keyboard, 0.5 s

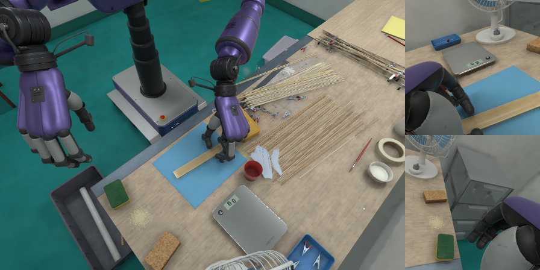R -365 636 389, 8 100 4, 7 3 -100, 88, tips 26 25 218, 37 139 219, 7 139 219, -22 140 212, -48 143 191. L 47 861 473, -34 90 -26, -56 2 83, 20, tips 29 -50 194, 30 -113 197, 11 -79 109, -17 -75 98, -39 -74 89. Camera 866, 0 84 54, 100 0 0

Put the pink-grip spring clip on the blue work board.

R> x1 L> d8 r36 w9 index -1 0 0 middle 0 1 10 ring -1 1 3 little 2 5 5
